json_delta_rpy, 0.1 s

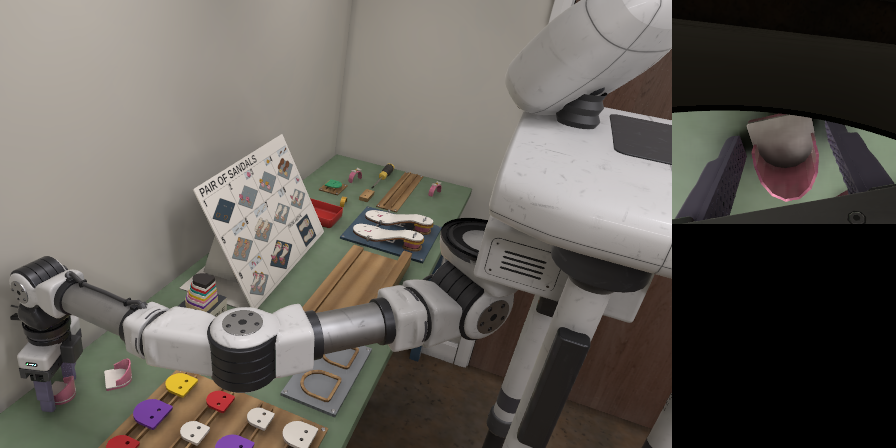R 853 261 14, -1 1 -100, 33 -94 -1, 62. Base. Camera 211 750 761, 29 -83 -47, -92 -38 11

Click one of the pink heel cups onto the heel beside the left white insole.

{"arm": {"grip": 0.35}}
